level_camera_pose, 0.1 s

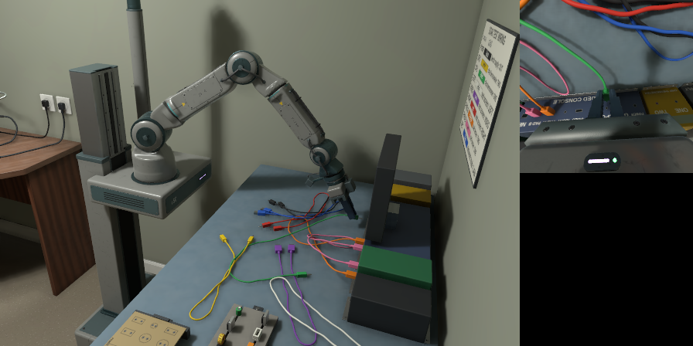R 314 662 1118, 47 87 -16, 35 -2 93, 11. Base. Camera 710, 1 43 90, 100 -3 0
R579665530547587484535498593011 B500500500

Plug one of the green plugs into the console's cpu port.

R580665529546587484535499594000
